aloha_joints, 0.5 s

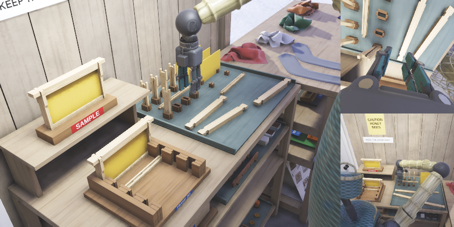R joints 131 39 47 109 -63 -68 -38, 703 -183 1023, 0 2 -100, -100 -1 0, 38. Torso joints 612. Base. Camera 83 707 1614, 53 -65 -55, -80 -60 -5
[2.279, 0.682, 0.827, 1.902, -1.108, -1.185, -0.655, 0.34, 0.612, 0.000, 0.000, 0.000]

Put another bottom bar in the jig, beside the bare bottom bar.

[2.324, 0.871, 0.742, 1.895, -1.179, -1.244, -0.826, 0.34, 0.611, 0.000, 0.000, 0.000]
